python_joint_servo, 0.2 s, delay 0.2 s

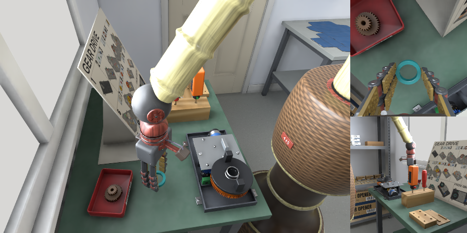R joints -5 36 34 75 0 35 45, 666 59 61, 1 0 -100, -64 -77 0, 50. Torso joints 259. Base. Camera 685 394 617, -15 -71 -69, -98 19 2
arm.servo_j([-0.091, 0.632, 0.585, 1.302, 0.001, 0.610, 0.780])
arm.gripper.move(0.050)
torso.move(0.259)
base.move(0.000, 0.000, 0.000)

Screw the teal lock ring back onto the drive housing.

arm.servo_j([-0.135, 0.384, 0.661, 1.552, 0.009, 0.536, 1.195])
arm.gripper.move(0.040)
